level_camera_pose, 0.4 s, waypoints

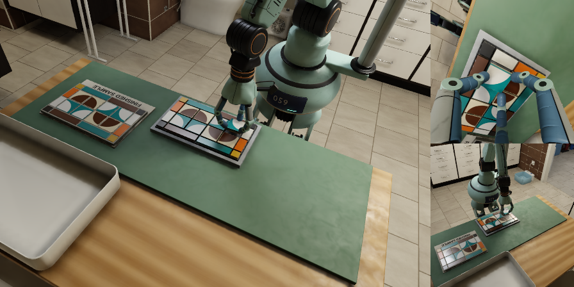R 113 599 656, 3 100 -9, -43 -7 -90, 44, tips 0 -34 146, 24 12 147, -26 13 147. Base. Camera 1516, 7 72 69, 100 -9 0
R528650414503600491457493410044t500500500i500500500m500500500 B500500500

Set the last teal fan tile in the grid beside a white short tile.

R528653414504599490457493410029t500510497i482491492m517492492
